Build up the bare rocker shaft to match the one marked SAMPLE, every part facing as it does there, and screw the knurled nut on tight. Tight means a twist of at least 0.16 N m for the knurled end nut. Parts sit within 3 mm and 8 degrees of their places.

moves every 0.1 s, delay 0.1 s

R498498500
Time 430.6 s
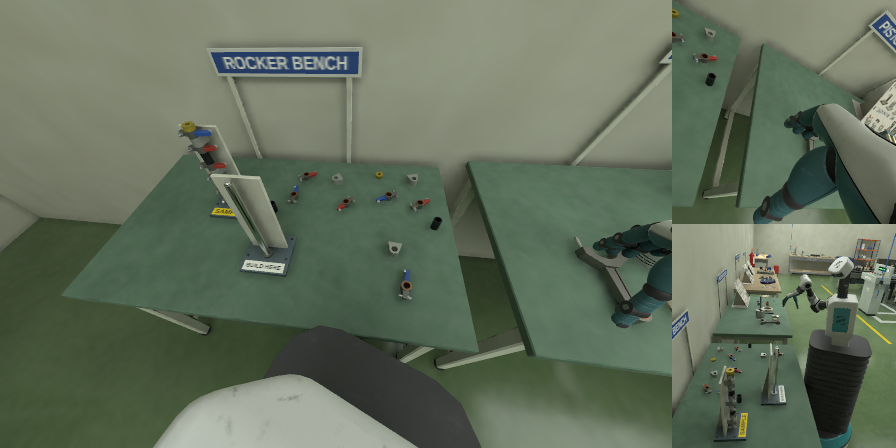C554 R596582285500600500544500590096t515488623i521606624m504606625r487607622l472604602e618588218 E527549

Rm500498500
Ri498500500m500481499r500489501l500498501
Ri496500500m500456485r500458494l502476507
Ri495500500m502445462r502437467l506446496
Rm502459456r503449447l507439468
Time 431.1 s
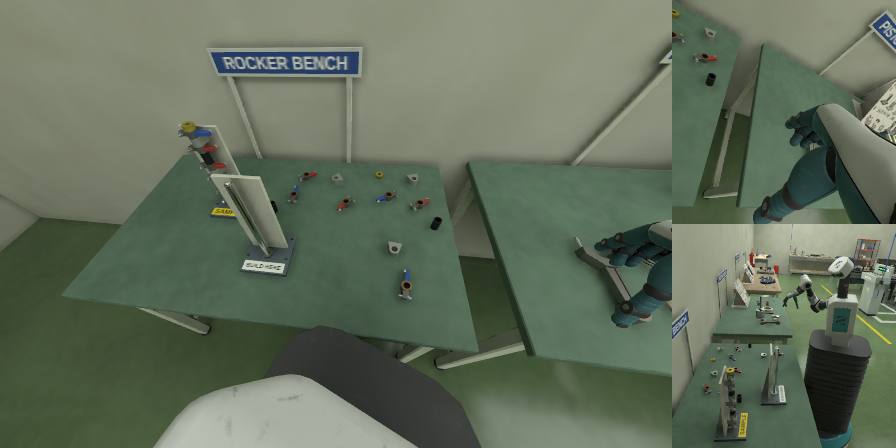C554 R596582285500600500544500590086t515488623i518605624m504572617r487577620l473589608e618588218 E527549

Ri498500500m502482469r502476457l505461455
Rl501489465
Rm500499494r500500496l500501484
Rm500500495r500500498l500501494
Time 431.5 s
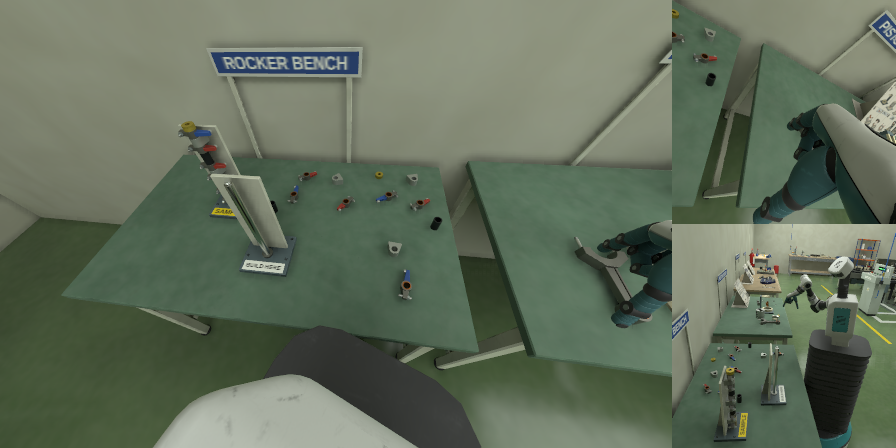C554 R596582285500600500544500590072t515488623i516605624m506543578r490539571l478539563e618588218 E527549

Rr500501496l501500497
R497499502501500501500r500501496
R496500504502501502500r500500498
R495502506503502504500r500500499
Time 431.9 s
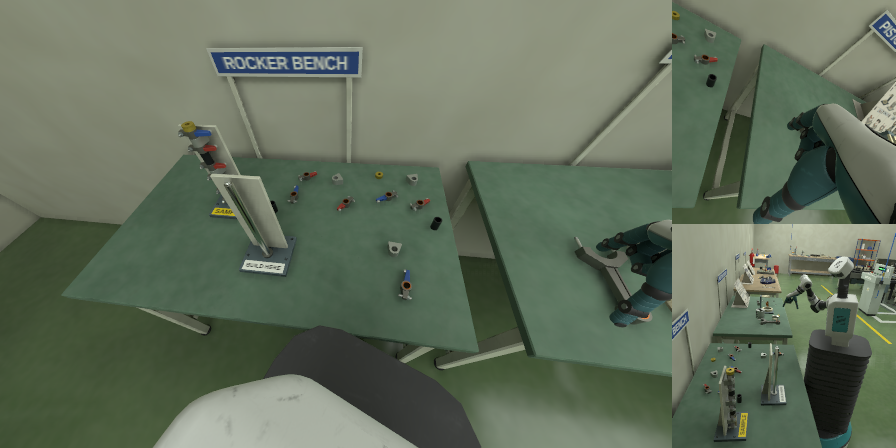C554 R595582286499600501544500590072t515488623i516605624m506544574r490540567l479539560e618588218 E527549

R493503508503502506500
R492504510505502507500
R490505512506503509500
R489506514507504511500
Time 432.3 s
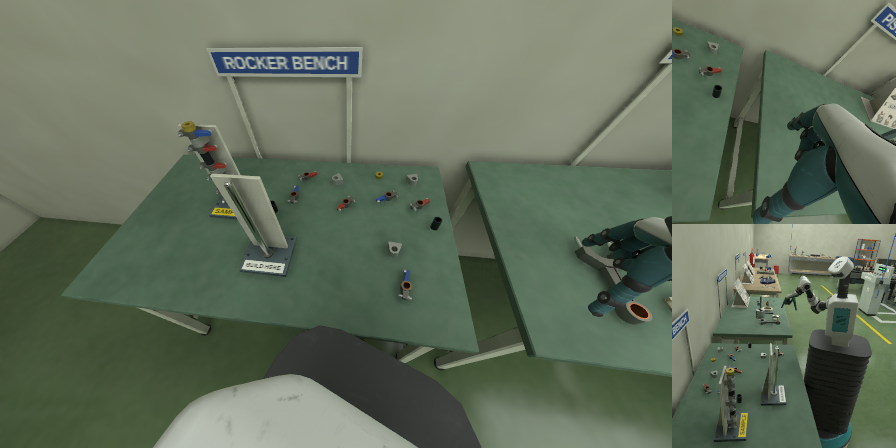C554 R592585290488599508548499588072t515488623i515605624m506544574r490540567l479539560e617591217 E527549

R487507516507505514500
R486507517508506516500
R485507518509507518500
R485507518509508520500
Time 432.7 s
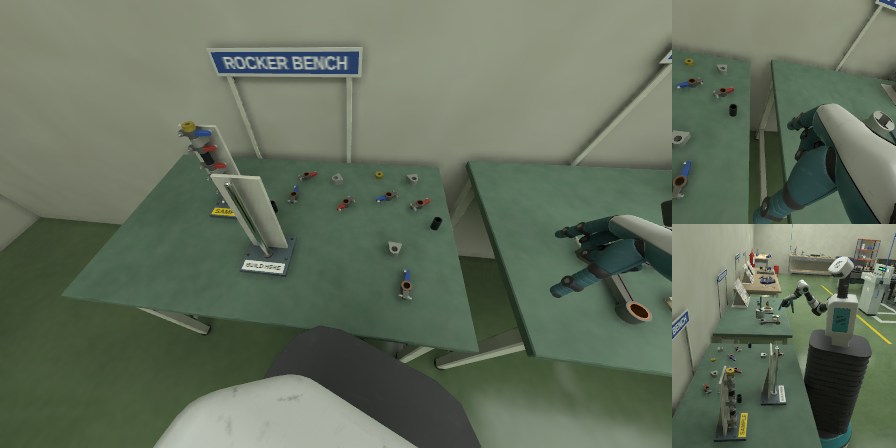C554 R586588298468592520555501583072t515488623i515605624m506544574r490540567l479539560e615595214 E527549

R484507518509508522500
R484507518510509524500
R485506518510511526500
R487505517509512528500
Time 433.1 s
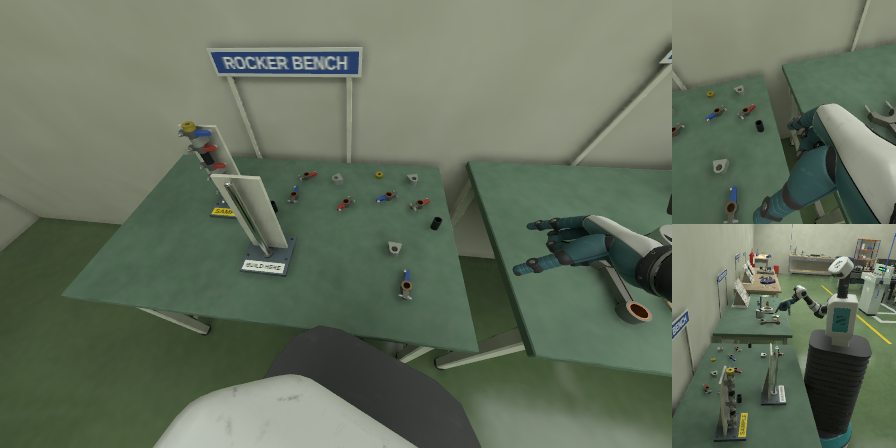C554 R580591305445576535563510577072t515488623i515605624m506544574r490540567l479539560e612600211 E527549

R489505516509513530500
R491505515509514533500
R494504512508514534500
R498504510508515535500
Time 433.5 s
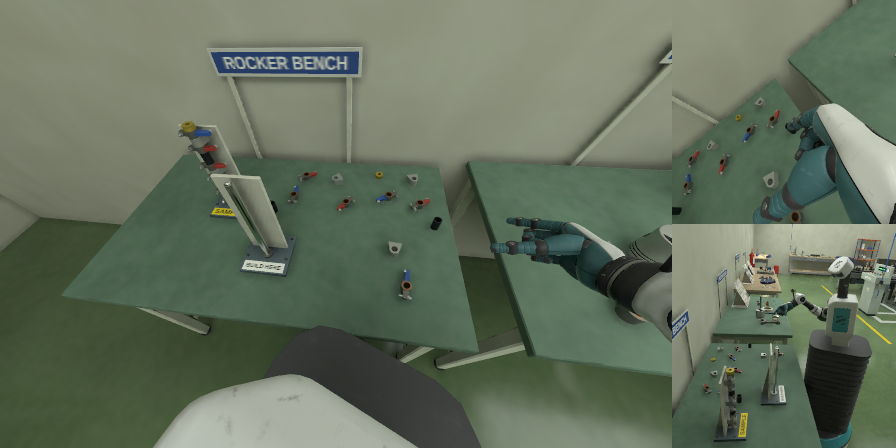C554 R575592313426536556567535566072t515488623i515605624m506544574r490540567l479539560e606607202 E527549

R502504508508516536500
R507506505508517538500
R512507501508517539500
R516509498508518538500
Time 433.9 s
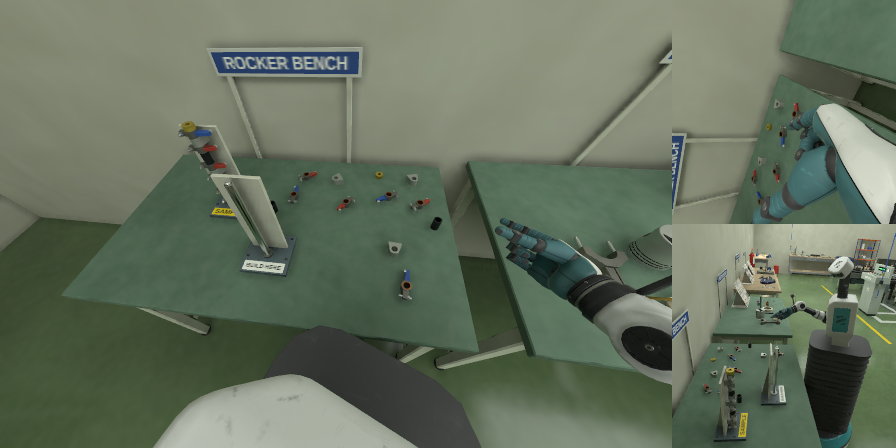C554 R579593316434490575555562556072t515488623i515605624m506544574r490540567l479539560e600610192 E527549

R519511494508518539500
R523514489508519539500
R526517484508519538500
R528519479509519537500
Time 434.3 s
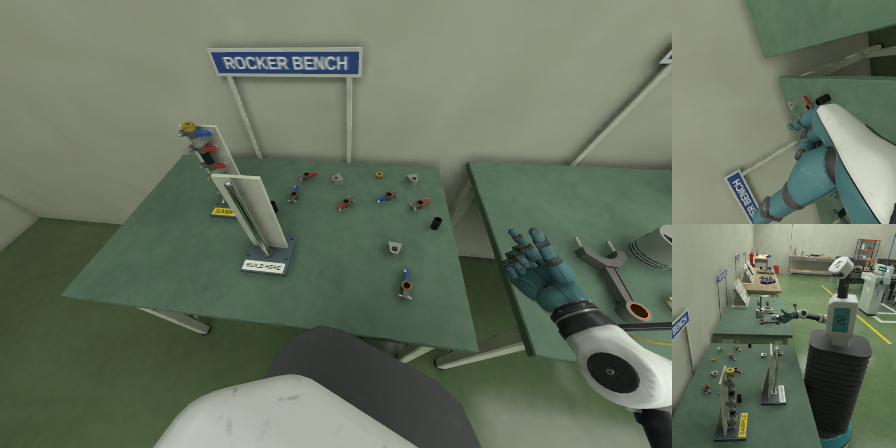C554 R589597313466458584533579552072t515488623i515605624m506544574r490540567l479539560e595612185 E527549

R529521475510519536500e481500474
R529523470511520534500e481499475
R528524465512520532500
R526524461512520530500
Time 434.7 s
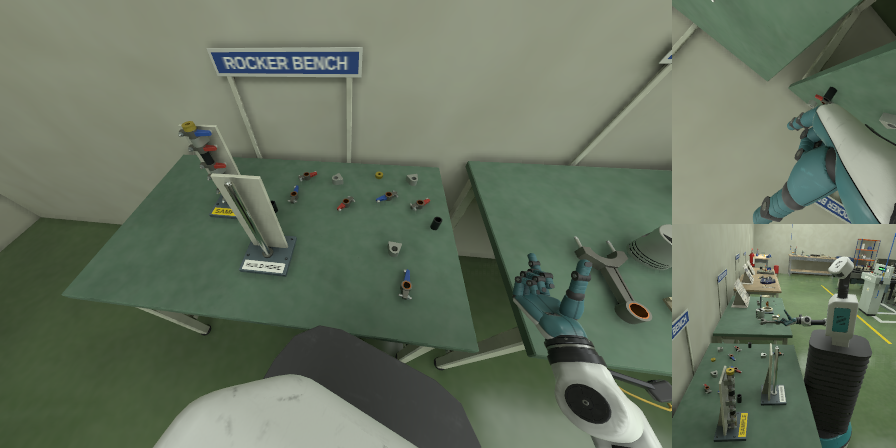C553 R605608300522441578504580560072t515488623i515606624m506544574r490540567l479539560e587611171 E527549

R524525458513520528500
R522525455513519525500
R520524452514519523500
R518522451514519520500
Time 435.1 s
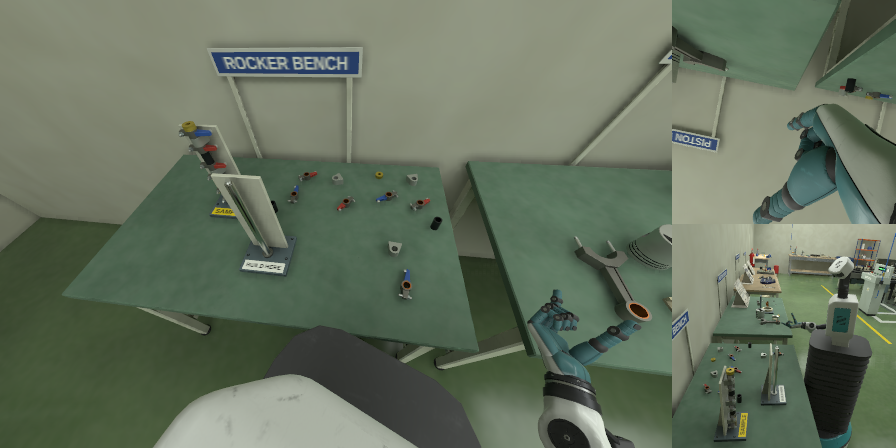C553 R617619280563445556493567574072t515488623i515606624m506544574r490540567l479539560e580607162 E527549

R515521450513518518500
R511519450513517515500
R508516451513516513500
R506513453512515510500
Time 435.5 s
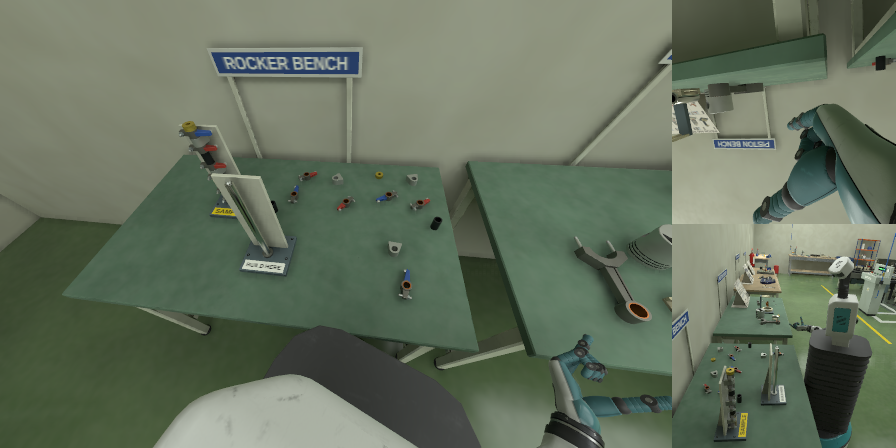C553 R623627260583454531498553585072t515488623i515606624m506544574r490540567l479539560e577603156 E527549

R504510457511514508500
R503509459510513507500
R501507462510512505500
R500504467509510503500
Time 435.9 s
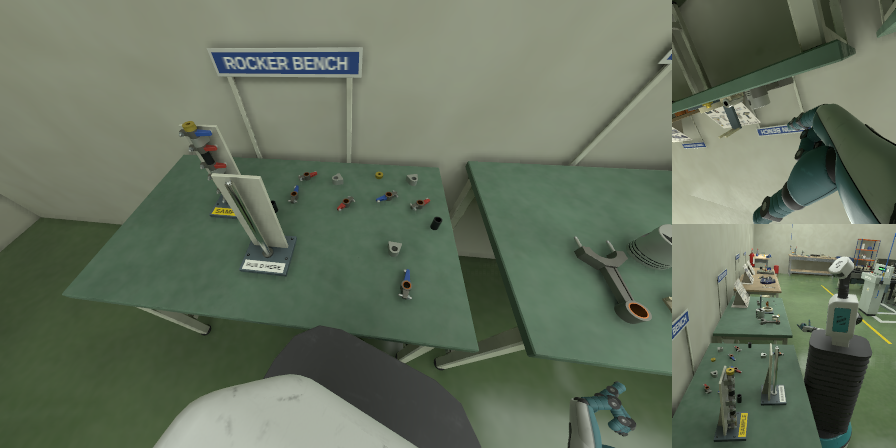C553 R626632241592462508508540591072t515488623i515606624m506544574r490540567l479539560e572598150 E527549

R499503471507509503500
R499502476506507502500
R499501480505506501500
R499500485504505501500
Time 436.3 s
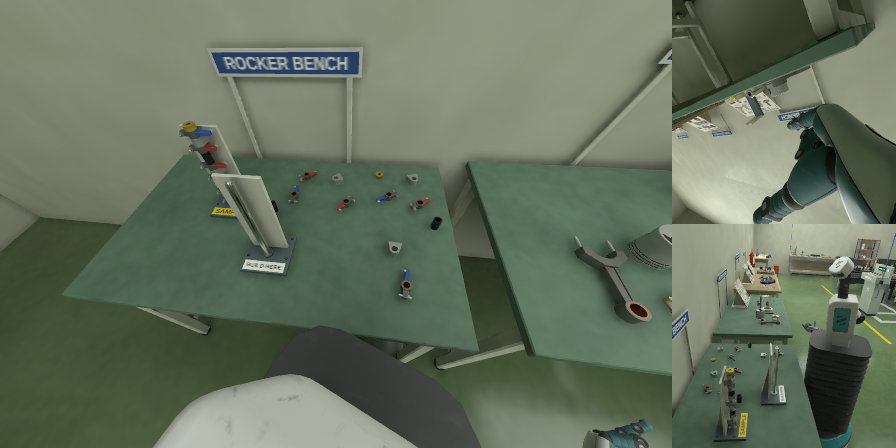C553 R626634227594466493518530594072t515488623i515606624m506544574r490540567l479539560e569595146 E527549

R499500490502504501500
R499499495501502500500
hold
hold
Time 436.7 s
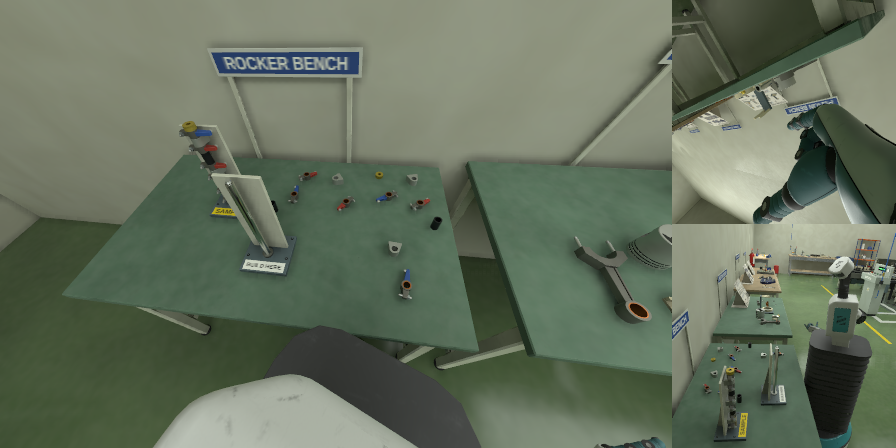C553 R626634224594467489521528594072t515488623i515606624m506544574r490540567l479539560e568594146 E527549

hold
R499499501
R500499501500501500500
R503499502503503500500
R507499504506506500500
R512500506511511500500
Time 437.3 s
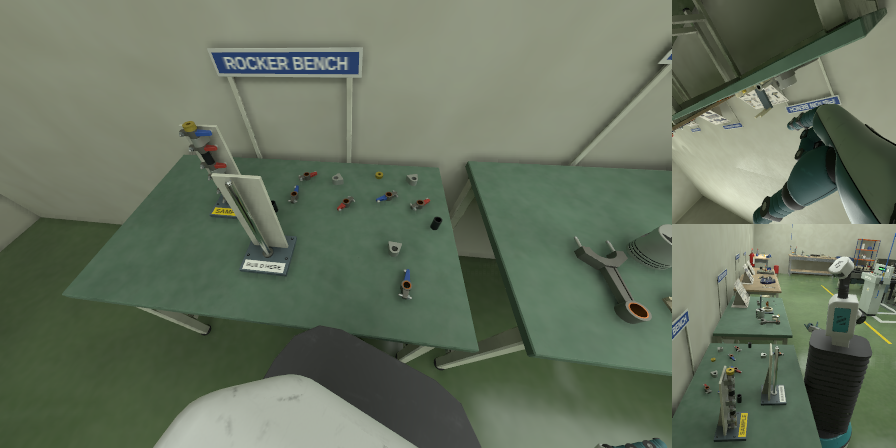C553 R626634224593467486523527594072t515488623i515606624m506544574r490540567l479539560e568595146 E527549

R516501508515515501500
R518505512519518504500
R519508516522520506500t500504501i500496501
R517512521525520509500t500506502i500495502r500501499l500500499
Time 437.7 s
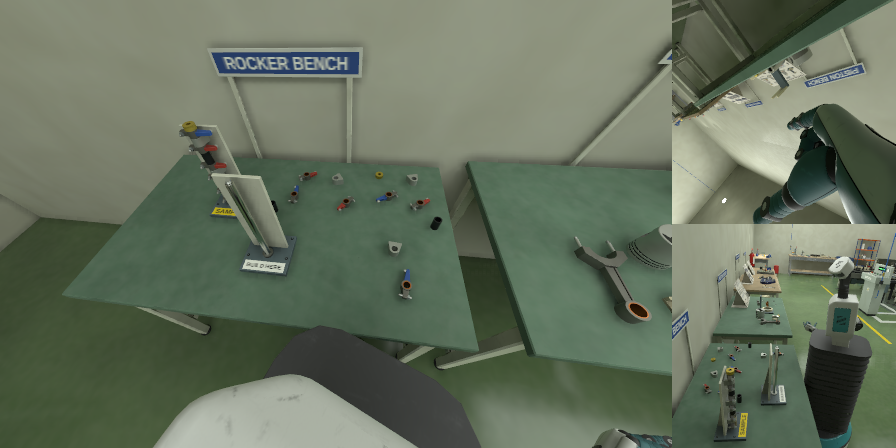C553 R633636226588477458545505589072t515488623i515605624m506544574r490540567l479539560e559615159 E527549

R515515524525518513500t500503501i500497501
R512518525524515516500
R511520524523512518500
R508520517518507519500
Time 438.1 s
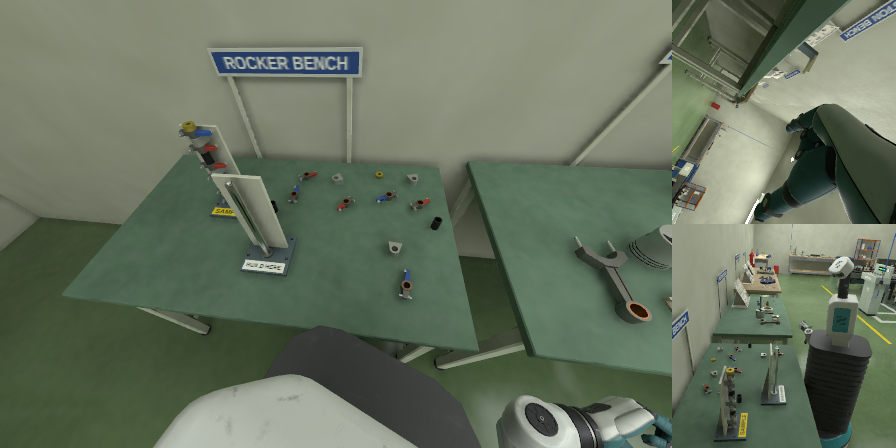C553 R639645235575512434567487573066t515492624i516601625m506544574r490541566l479539559e555630179 E527549

R506518509513503518500l500500501
R503513502508500513500
R502508498504499509500
R500503498
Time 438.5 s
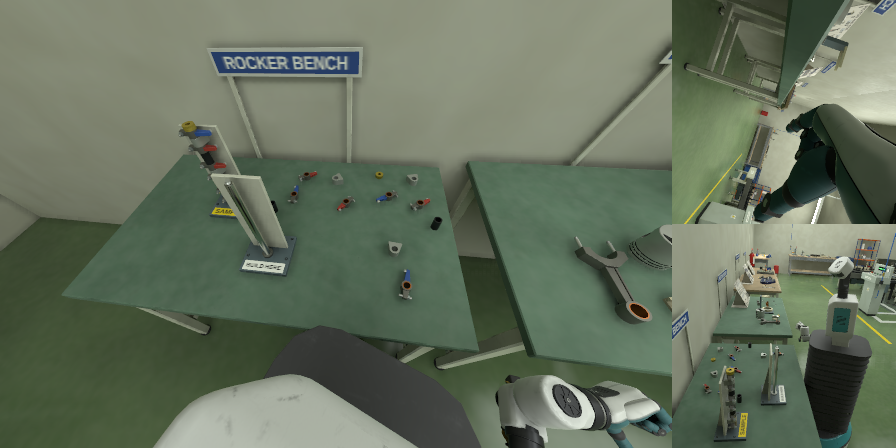C553 R641653238566538435572491568066t515492624i516601625m506544574r490541566l478539560e557630182 E527549

hold
R499499501500500500500
hold
R499498500
R499493500e501494499
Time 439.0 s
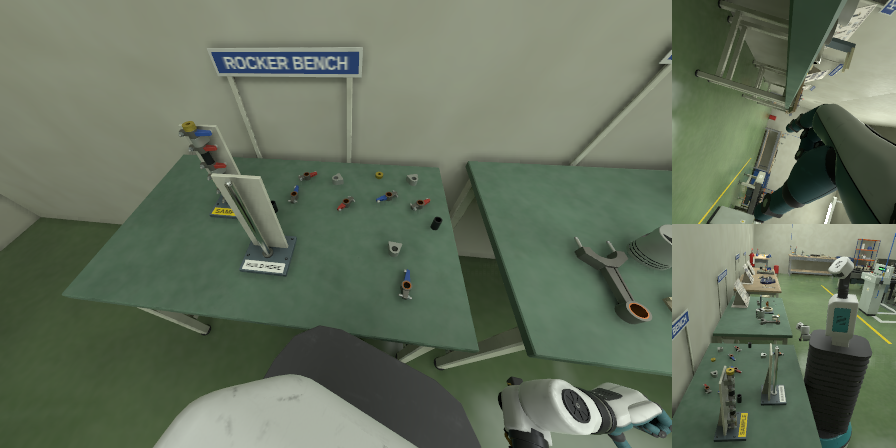C553 R641654238565541436572493569066t515492624i516601625m506544574r490541566l478539560e558630181 E527549

R500484501501500500500e501486499
R500476501e501480500
R499474501e500478500
R499476500e499478500
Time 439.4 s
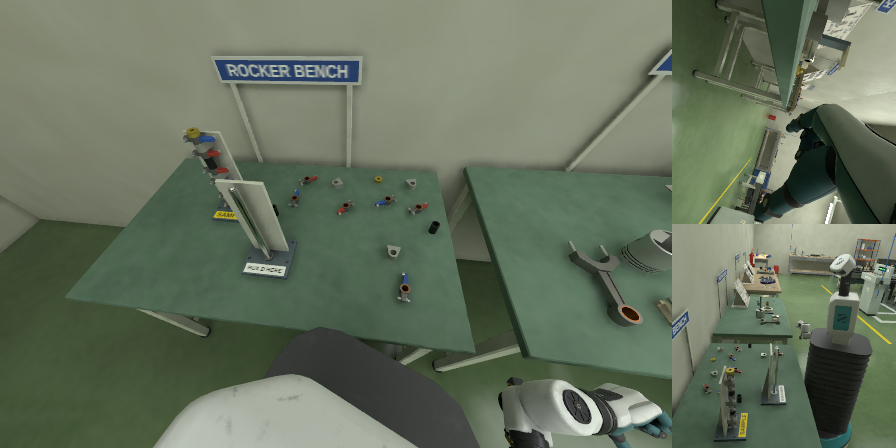C553 R642653239565542437572492569066t515492624i516601625m506544574r490541566l478539560e559630182 E527549

R499480500e498478501
R499489500499500500500e498485501
R499497500
hold
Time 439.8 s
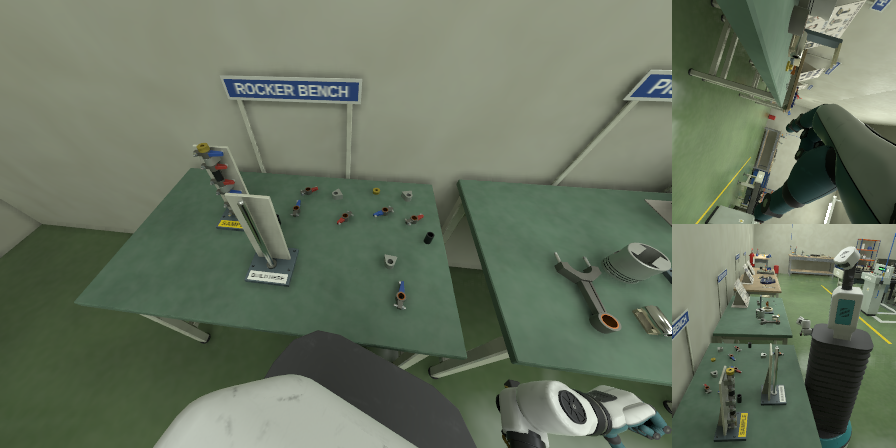C551 R643656242565542436572493569066t515492624i516601625m506544574r490541566l478539560e559631186 E527549

hold
hold
hold
B500501505
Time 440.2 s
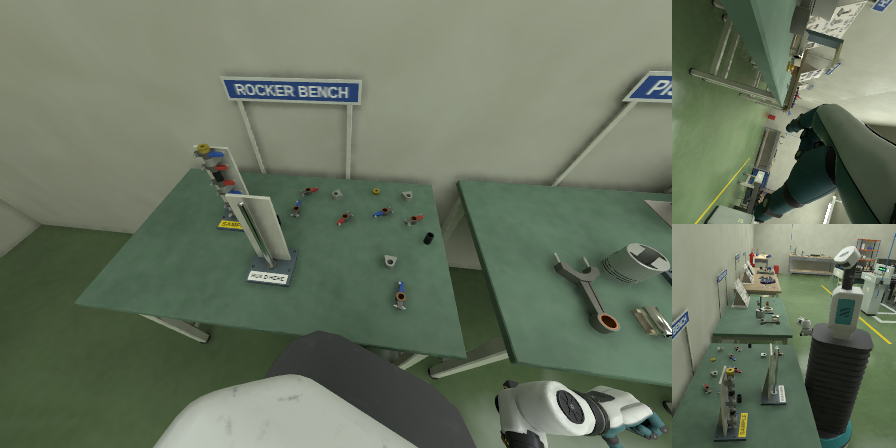C551 R643655242565542436572493569066t515492624i516601625m506544574r490541566l478539560e559631186 E527549

B498504518
B496508535
B495511550
B494514561
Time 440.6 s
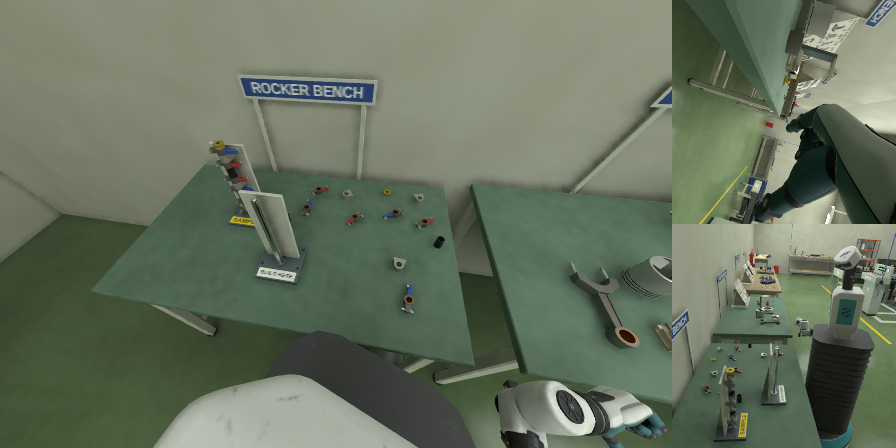C551 R643655242565542436572493569066t515492624i516601625m506544574r490541566l478539560e558631186 E527549

B493515567
B493515567
B494514562
B495512552
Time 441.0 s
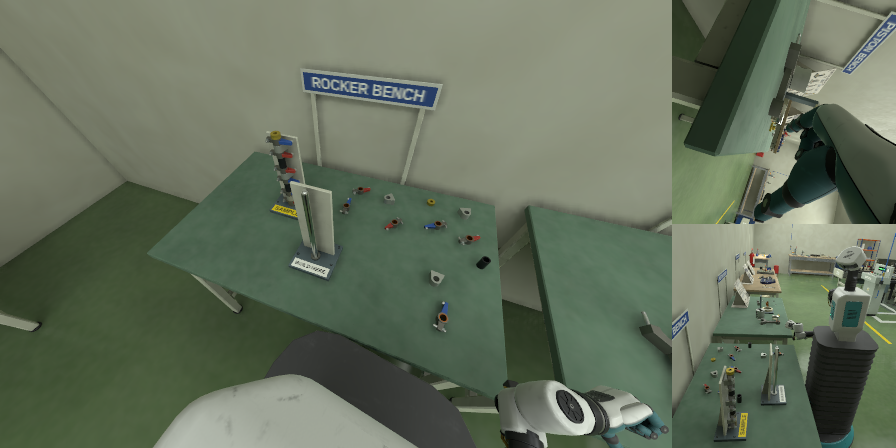C551 R643655242565541436572493569066t515492624i516601625m506544574r490541566l478539560e559631184 E527549

B496508538
B498504521
hold
hold
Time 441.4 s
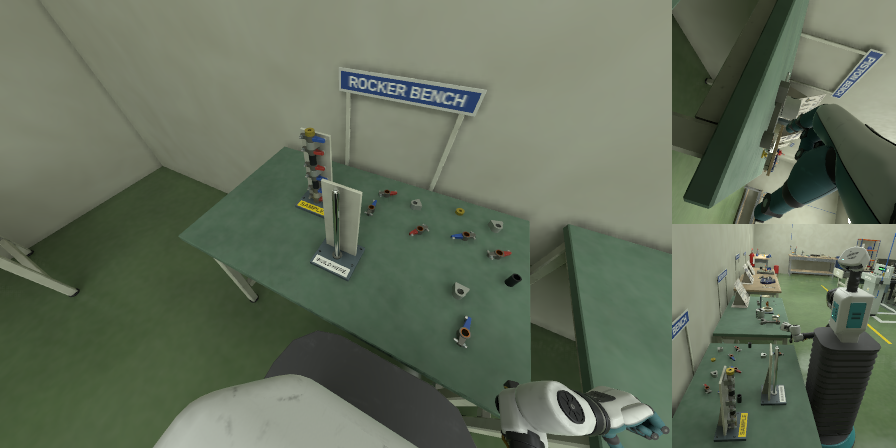C551 R644655242565542436572493569066t515492624i516601625m506544574r490541566l478539560e560631186 E527549

hold
hold
R499498502
R500499508503500501500
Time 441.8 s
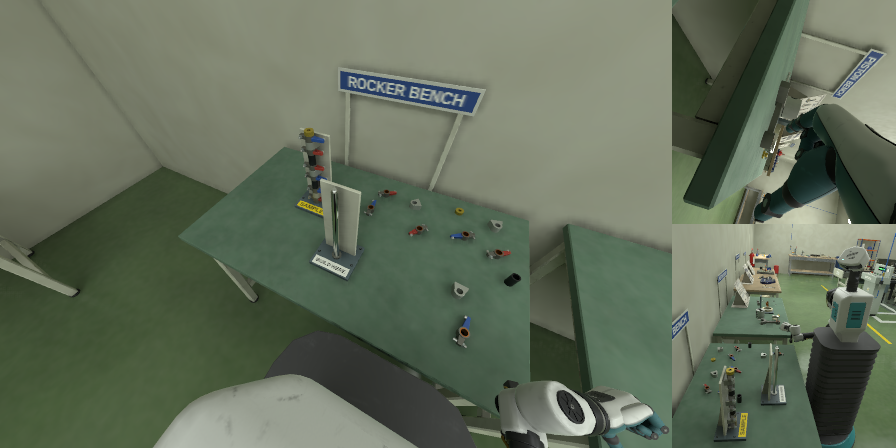C551 R643655242565542436572493569066t515492624i516601625m506544574r490541566l478539560e559631186 E527549

R502499516507500503500
R503500528512501505500
R504499539516502507500
R504500550520504510500
